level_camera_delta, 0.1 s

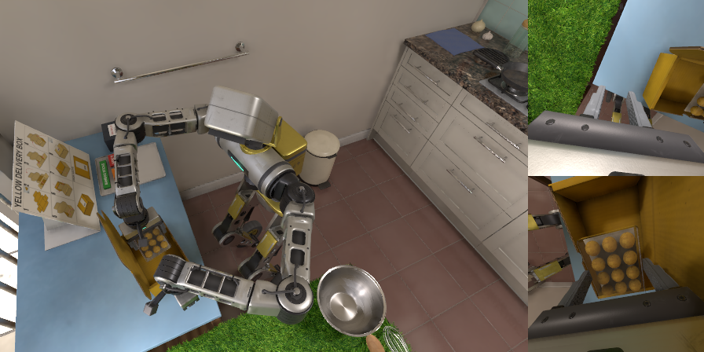R -355 936 439, 0 100 0, -79 0 -62, 90. L -196 904 244, 0 100 0, -62 0 79, 38. Base. Camera 1057, 2 80 60, 100 -3 0

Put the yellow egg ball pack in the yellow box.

R514503479499500500497 L500500500 B500500500
